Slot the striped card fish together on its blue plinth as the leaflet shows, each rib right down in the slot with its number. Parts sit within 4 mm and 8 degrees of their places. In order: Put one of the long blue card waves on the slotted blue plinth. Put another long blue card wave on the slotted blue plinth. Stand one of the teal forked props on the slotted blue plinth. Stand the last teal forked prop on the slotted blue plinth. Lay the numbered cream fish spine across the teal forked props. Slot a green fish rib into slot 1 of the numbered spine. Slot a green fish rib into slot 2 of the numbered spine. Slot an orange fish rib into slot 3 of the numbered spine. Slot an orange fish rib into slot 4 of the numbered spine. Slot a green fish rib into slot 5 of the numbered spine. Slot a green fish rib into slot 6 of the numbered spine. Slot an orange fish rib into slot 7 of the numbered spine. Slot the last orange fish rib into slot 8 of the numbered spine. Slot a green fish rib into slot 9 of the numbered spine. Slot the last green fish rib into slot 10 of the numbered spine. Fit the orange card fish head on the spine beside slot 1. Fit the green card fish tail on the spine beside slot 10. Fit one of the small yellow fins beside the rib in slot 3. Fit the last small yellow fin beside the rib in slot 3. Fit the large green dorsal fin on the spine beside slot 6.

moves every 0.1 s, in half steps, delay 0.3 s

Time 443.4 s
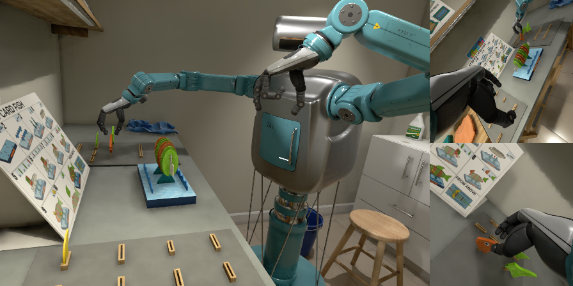C517 R407572503495600498404494472023t515528625i524566626m506566626e474521572 L538522402500600500599500485044t515494621i515413622m506456574e628497384

R497506500t500507500i500494500m500494500
R497512500
R497520500t500507499i500494499m500494499
R499526498500500503500t500506499i500493499m500494499
R499528498t500505500m500494500
R498526501t500502500i500496500
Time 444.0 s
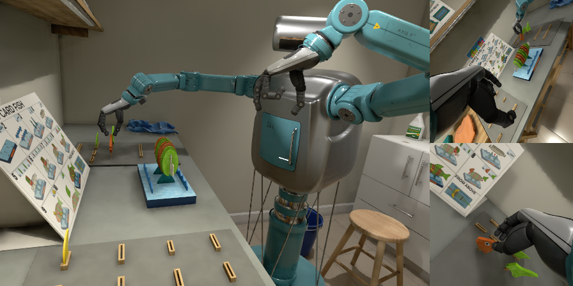C517 R407574503494600498404494472010t515535625i524560626m506560626e474522571 L538522402500600500599500485044t515494621i515413622m506456574e628497384

R497520500t500499500m500501500
R497516500t501505498i499499500m500499499
R500508500t501506498
R500502500m500498499
Ri500499499m500498499
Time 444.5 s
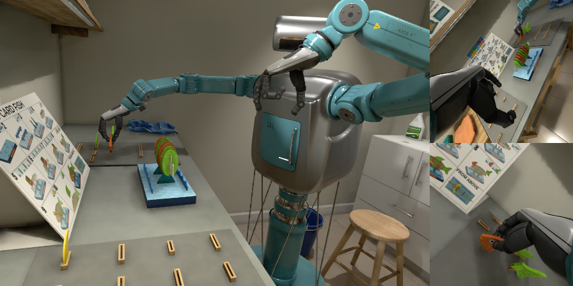C517 R406579503493600498404493472005t515535625i524555625m506556625e474525571 L538522402500600500599500485044t515494621i515413622m506456574e628497384

Rt500505499i500498499
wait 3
R499496498
R499492498e499488498
R499482498
R500472500
R498468501
